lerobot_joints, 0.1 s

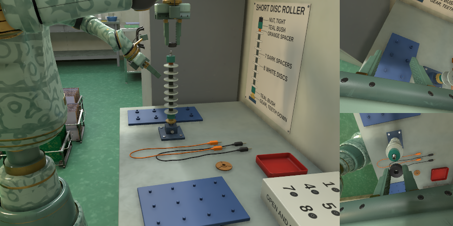R joints 102 0 -82 62 136 -125 -158, 518 25 360, 0 -1 -100, 100 -9 0, 27. L joints 75 60 -94 123 44 -77 -75, 514 256 195, 72 2 -69, 3 -100 1, 63. Torso joints 375. Base. Camera 211 -945 501, 27 89 -37, 96 -29 0
{"right_j1.pos": 102.3, "right_j2.pos": -0.1, "right_j3.pos": -82.4, "right_j4.pos": 62.1, "right_j5.pos": 136.4, "right_j6.pos": -125.3, "right_j7.pos": -158.1, "right_grip.pos": 24, "left_j1.pos": 75.4, "left_j2.pos": 59.6, "left_j3.pos": -94.5, "left_j4.pos": 122.8, "left_j5.pos": 44.0, "left_j6.pos": -76.9, "left_j7.pos": -74.7, "left_grip.pos": 57, "t1.pos": 375.5, "forward.pos": 0.0, "left.pos": 0.0, "turn_left.pos": 0.0}

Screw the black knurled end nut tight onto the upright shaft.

{"right_j1.pos": 101.8, "right_j2.pos": -0.8, "right_j3.pos": -82.0, "right_j4.pos": 61.7, "right_j5.pos": 135.4, "right_j6.pos": -125.2, "right_j7.pos": -158.5, "right_grip.pos": 20, "left_j1.pos": 75.5, "left_j2.pos": 59.6, "left_j3.pos": -94.4, "left_j4.pos": 123.0, "left_j5.pos": 44.1, "left_j6.pos": -77.0, "left_j7.pos": -74.7, "left_grip.pos": 57, "t1.pos": 374.4, "forward.pos": 0.0, "left.pos": 0.0, "turn_left.pos": 0.0}
